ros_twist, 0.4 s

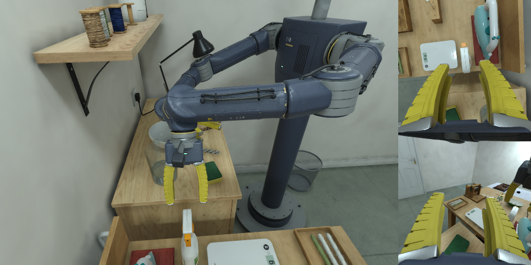R 621 194 228, -43 90 0, 90 43 0, 83. L 786 395 183, 14 40 -91, 94 -34 0, 62. Camera 884 729 625, -31 -77 -56, -92 39 -2

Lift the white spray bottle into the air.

right_twist: {linear: {x: 0.000, y: 0.000, z: 0.000}, angular: {x: 0.00, y: 0.00, z: 0.00}}
right_gripper: {position: 0.082}
left_twist: {linear: {x: 0.005, y: 0.013, z: -0.048}, angular: {x: 0.00, y: 0.00, z: 0.00}}
left_gripper: {position: 0.061}
